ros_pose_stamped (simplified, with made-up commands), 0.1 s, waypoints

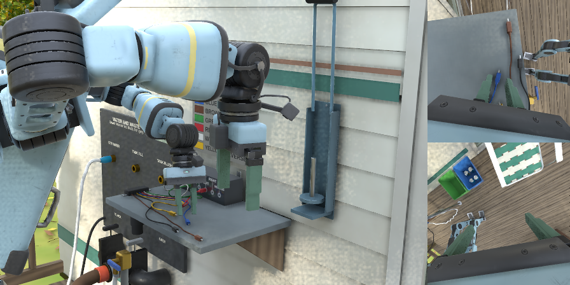R 350 -480 286, 0 0 -100, 0 -100 0, 110. L 458 114 38, -3 -29 -96, -100 8 0, 29. Base. Camera -4 -1292 568, 35 91 -22, 93 -36 1
right_pose: {position: {x: 0.3501, y: -0.4802, z: 0.2857}, orientation: {x: -1.000, y: 0.000, z: 0.000, w: 0.000}}
right_gripper: {position: 0.1100}
left_pose: {position: {x: 0.4582, y: 0.1142, z: 0.0384}, orientation: {x: 0.671, y: -0.727, z: 0.097, w: 0.108}}
left_gripper: {position: 0.0287}
base: {forward: 0.0000, left: 0.0000, turn_left: 0.000}

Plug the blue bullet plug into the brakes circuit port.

right_pose: {position: {x: 0.3501, y: -0.4801, z: 0.2858}, orientation: {x: -1.000, y: 0.000, z: 0.000, w: 0.000}}
left_pose: {position: {x: 0.4593, y: 0.1141, z: 0.0230}, orientation: {x: 0.677, y: -0.722, z: 0.099, w: 0.106}}
base: {forward: 0.0001, left: -0.0003, turn_left: 0.000}
